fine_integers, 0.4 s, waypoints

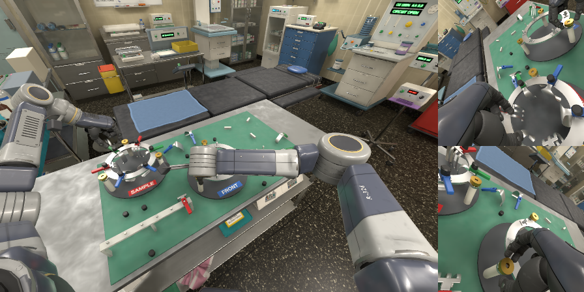R 480 96 106, 0 0 -100, 98 22 0, 32, tips 15 24 124, 24 71 126, 6 70 125, -10 40 66, -22 40 59. L 564 441 180, 0 0 -100, -62 79 0, 17, tips 15 -24 124, 15 -70 126, 7 -43 75, -10 -40 66, -21 -39 60. Base. Camera 117 6 606, 73 4 -68, 6 -100 0
47994,9574,10615,19635,24506,-40,3161,1484,2386,12395,2398,7064,12578,646,7030,12523,-972,4009,6595,-2178,3954,5896,56387,44093,18042,-10261,29657,39,1716,1486,-2428,12439,1472,-6957,12577,653,-4332,7453,-993,-4008,6634,-2097,-3888,5976,0,0,0

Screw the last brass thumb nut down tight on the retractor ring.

47906,9698,10556,11539,29221,52,2311,1484,2786,12395,2408,6817,12565,646,6530,12523,-974,3992,6594,-2125,3910,5942,56347,44172,17885,-10268,29659,36,1657,1452,-2475,12467,1450,-6943,12574,642,-4354,7423,-1069,-4014,6595,-2053,-3897,5982,18,-16,1
